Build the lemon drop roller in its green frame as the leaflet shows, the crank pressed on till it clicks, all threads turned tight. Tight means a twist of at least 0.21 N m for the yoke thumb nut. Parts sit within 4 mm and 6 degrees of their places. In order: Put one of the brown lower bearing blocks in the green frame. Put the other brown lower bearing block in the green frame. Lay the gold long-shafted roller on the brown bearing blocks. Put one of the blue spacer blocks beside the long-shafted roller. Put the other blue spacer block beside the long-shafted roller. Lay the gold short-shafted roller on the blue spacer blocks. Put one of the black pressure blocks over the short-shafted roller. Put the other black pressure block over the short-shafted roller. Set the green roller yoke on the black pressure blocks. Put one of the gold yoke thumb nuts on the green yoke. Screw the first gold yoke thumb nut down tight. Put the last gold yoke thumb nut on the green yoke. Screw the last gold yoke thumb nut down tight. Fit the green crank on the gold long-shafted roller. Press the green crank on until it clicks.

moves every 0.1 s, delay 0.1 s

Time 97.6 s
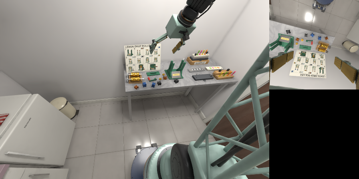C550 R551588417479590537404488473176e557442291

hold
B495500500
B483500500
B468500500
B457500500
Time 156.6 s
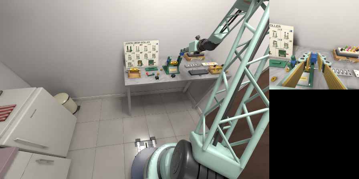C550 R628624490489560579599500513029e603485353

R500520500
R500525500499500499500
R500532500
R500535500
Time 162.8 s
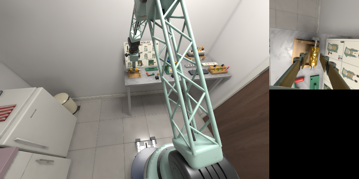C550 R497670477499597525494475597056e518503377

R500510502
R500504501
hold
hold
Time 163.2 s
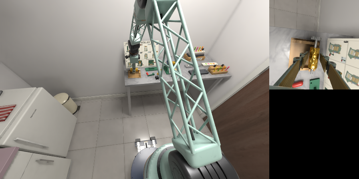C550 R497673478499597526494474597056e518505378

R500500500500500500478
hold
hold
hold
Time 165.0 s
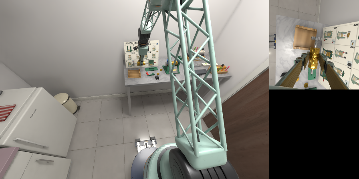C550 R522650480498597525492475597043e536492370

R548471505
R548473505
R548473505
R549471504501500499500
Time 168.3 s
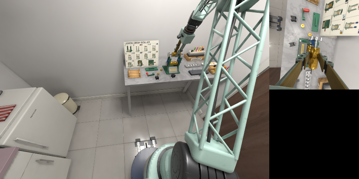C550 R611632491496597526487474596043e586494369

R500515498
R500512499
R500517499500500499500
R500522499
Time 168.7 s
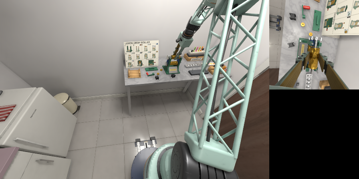C550 R611641491497597526487474596043e586498372

R500517499
R500506499
R500498498500500501500
hold
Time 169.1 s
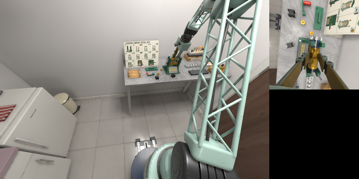C550 R611647490497597526487474596043e587500374

hold
hold
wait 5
R500499499500500500510
R500499499500500500509
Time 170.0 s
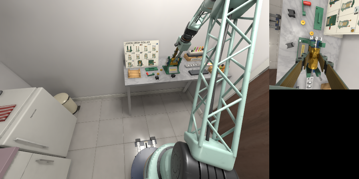C550 R611647490497597526487474596043e587500374

hold
hold
hold
hold
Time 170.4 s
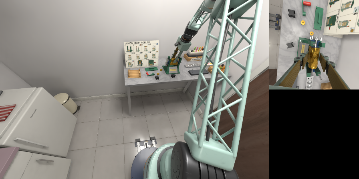C550 R611647490497597526487474596052e587500374

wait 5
R500501500
hold
hold
hold
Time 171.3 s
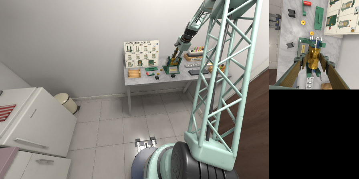C550 R611647490497597526487474596052e587500374

R500492498
R500483496
R500468493
R501462491500501501500
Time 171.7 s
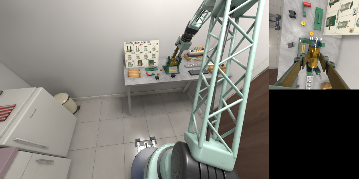C550 R611644489497597526487474596052e587498372

R501470488500503504500
R501487485500505509500
R502504484501506514500
R502511484501508516500
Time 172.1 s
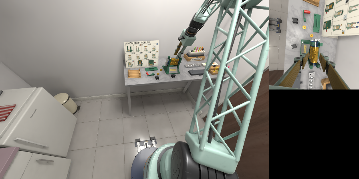C550 R612632483491596527495472596052e590490364

R502515484501509517500
R501517484500509517500
R502517483501509517500
R501517484501509517500
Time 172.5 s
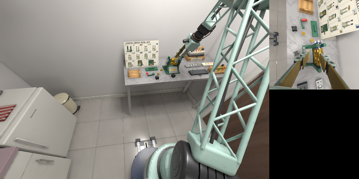C550 R612637477475592530512472595052e597491363

R502516484502510517500
R502516484502511516500
R502516483502511516500
R502517484501511515500
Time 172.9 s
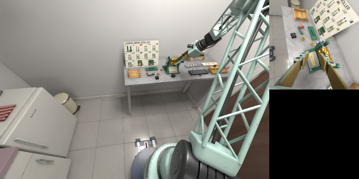C550 R613645470458582539535475590052e610495360

R502517484501512515500
R501516484502513514500
R502515484502513513500
R501516483501513512500
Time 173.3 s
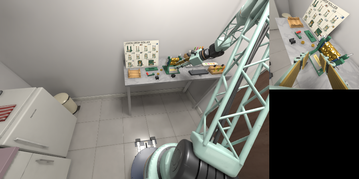C550 R613652463451571550556482581052e619499359

R502517483501514512500
R502517483501515511500
R502517484501515509500
R501516484500514508500
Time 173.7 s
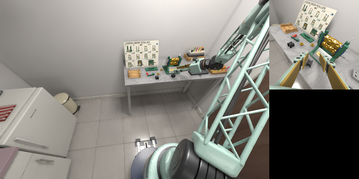C550 R614659455452562562575492566052e625502358

R501514486499512506500
R502512488499510504500
R501508492499506503500
R501504495499504502500
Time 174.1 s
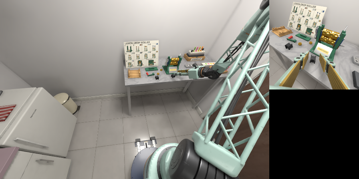C550 R615665450459558570586499551052e628505358

R500502498
hold
hold
hold
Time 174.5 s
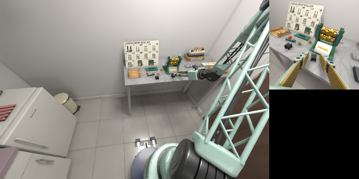C550 R615666449460558571587500549052e628505358

hold
hold
R499503502500500500497
R498508504
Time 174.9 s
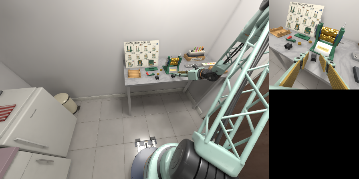C549 R615666449460558571587500550052e628505359

R496514507
R495516509
R496514508
R497509505
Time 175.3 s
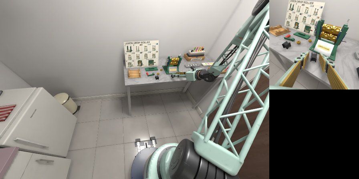C550 R614672452459558570587500550049e628509362

hold
R499502500
hold
hold
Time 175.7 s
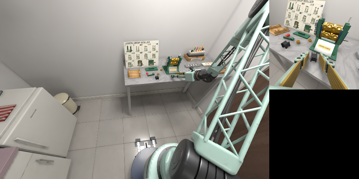C550 R613673453460558571587500550049e628511364

R500500500500500500470
hold
hold
hold
hold
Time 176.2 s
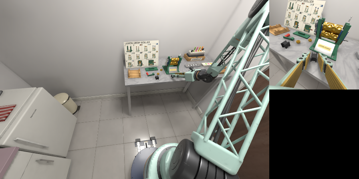C550 R613673453460558571587500550029e628511364

hold
hold
hold
R500494500
R500486500
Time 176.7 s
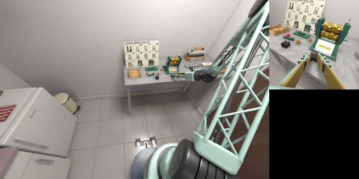C550 R613673453460558571587500549029e627511364

R498473501500502499500
R495463502499504499500
R492454502499506498500
R491450503499507498500
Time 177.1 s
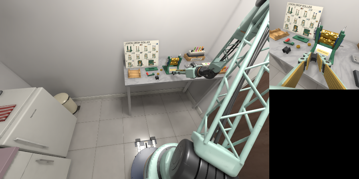C550 R612660453463559572589500546029e623502360

R489448504500507498500
R489448504500507498500
R488448507501508499500
R488450511501509500500
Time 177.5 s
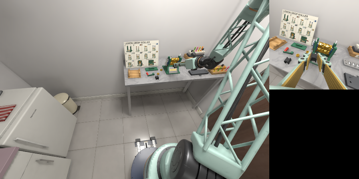C549 R606635455475560576594497533029e603478346

R487457522502509500500
R487464532502509500500
R488479542502509501500
R489492545501508502500
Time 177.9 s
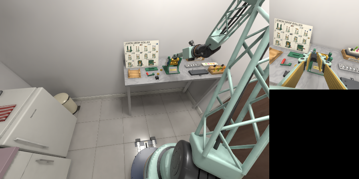C549 R601620468485559579598497521029e590471342

R492502541501506502500
R494505533502504501500
R497504522502503501500
R498504513
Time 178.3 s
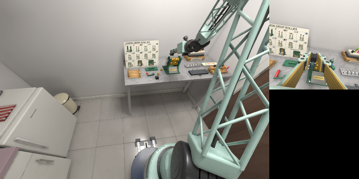C550 R598621483489559580599500514029e585475349

R500502505501501500500
hold
hold
hold
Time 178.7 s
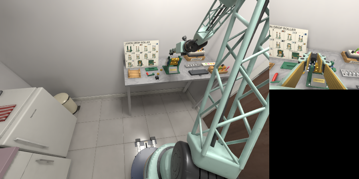C550 R598621484489558581599500513029e585476351

hold
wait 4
R500504500
R500508500
R500515500
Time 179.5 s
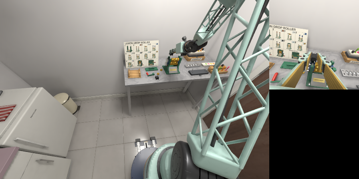C550 R598622484489558581599500513029e585476351

R500519500500499500500
R500518500
R500516500
R500519500499500500500
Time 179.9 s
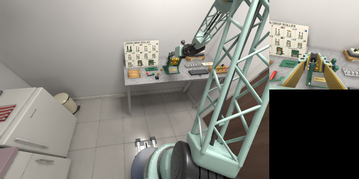C549 R598630484488558581599500514029e587482356

R500523500
R500518500
R500510500
R500503500
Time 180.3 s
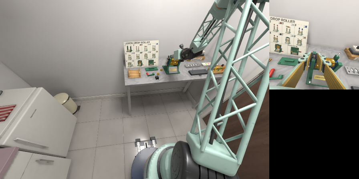C550 R598638484489558580599500514029e589486361

hold
hold
R500501500500500500513
hold
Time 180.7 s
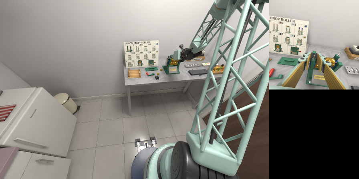C550 R598638484489558580599500514029e589486361

hold
hold
hold
hold
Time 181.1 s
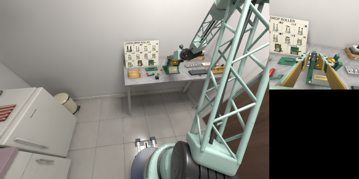C550 R598638484489559580599500514042e589486361

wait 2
R501495493500500500508
R502490485
R502483473
R501482466499500501500
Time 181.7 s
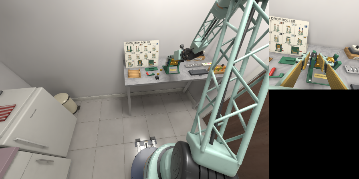C550 R598636481489558580599500514044e589484358

R497489469494498501500
R492501478488496501500
R489511486484496499500
R488514487483496496500
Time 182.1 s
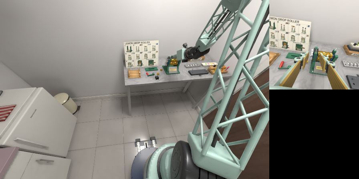C550 R596633468486566574599502517050e587475348

R487513488484497493500
R488514489485499491500
R488513490488500489500
R489514489490500487500
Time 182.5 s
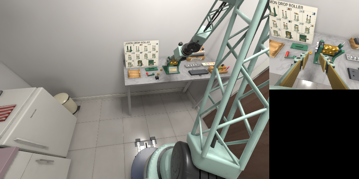C550 R591638463492582557598496520050e578473349

R489514488492500486500
R491511490494500489500
R494509491496500493500
R496507494498500495500
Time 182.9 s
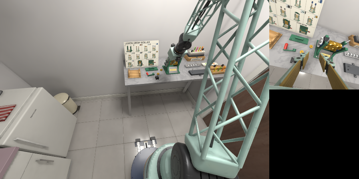C550 R588642459505587550596482522050e571473350

R495505498499500496500
R495504499500500496500
R495504498501500496500
R495505497501500495500
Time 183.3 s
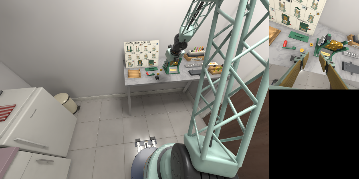C550 R586644458511587548594476522050e566473351

R497505496501500495500
R496506494501499495500
R494508492501498494500
R492510492502498492500
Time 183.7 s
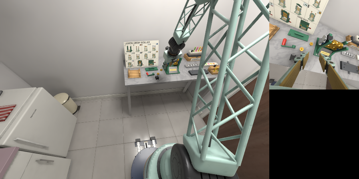C550 R584646456517586549592469523050e562474353

R491510492503499492500
R490510492504498493500
R490511491506497495500
R489512490507497496500
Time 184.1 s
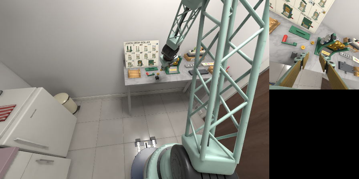C550 R580651452524580554587458524050e557476356

R488513490508496499500
R488514490509496503500
R487514489510495508500
R485514489510495512500
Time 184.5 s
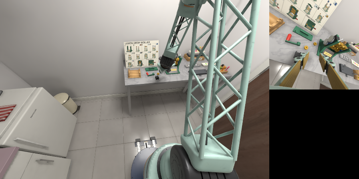C550 R575656448520573565587455523050e557482362

R487514489509496515500
R488513490508497518500
R490511491507497519500
R492510493505497519500
